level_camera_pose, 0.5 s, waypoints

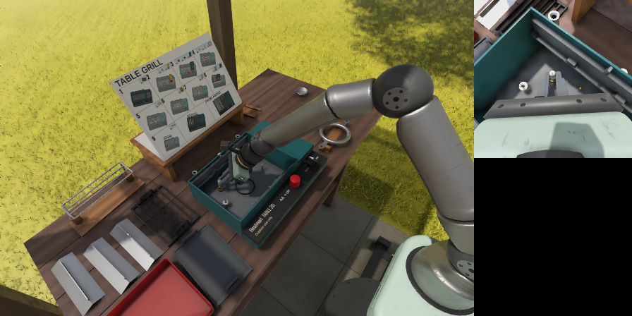R -101 705 521, -64 77 -4, -6 0 100, 10. Base. Camera 775, -5 75 66, 100 7 0
R475676380436577496494500600010 B500500500

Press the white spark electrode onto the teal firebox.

R475677380436576496494500600000
